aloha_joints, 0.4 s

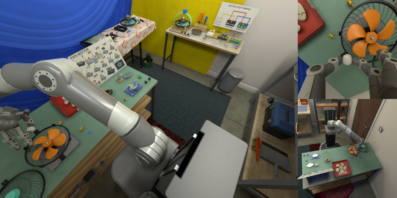R joints -8 50 39 68 -55 84 -124, 657 331 167, 2 1 -100, -83 56 -1, 25, tips 0 -25 175, 30 95 176, 0 23 178, -30 94 177. Torso joints 717. Base. Camera -14 99 777, 37 -46 -81, -78 -63 0
[-0.136, 0.868, 0.686, 1.185, -0.967, 1.474, -2.169, 0.16, 0.000, -0.025, 0.175, 0.030, 0.095, 0.176, 0.000, 0.023, 0.178, -0.030, 0.094, 0.177, 0.717, 0.000, 0.000, 0.000]

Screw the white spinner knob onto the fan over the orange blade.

[-0.101, 0.785, 0.759, 1.358, -0.960, 1.422, -2.345, 0.06, 0.000, -0.015, 0.172, 0.030, 0.095, 0.176, 0.000, 0.007, 0.172, -0.030, 0.094, 0.177, 0.717, 0.000, 0.000, 0.000]
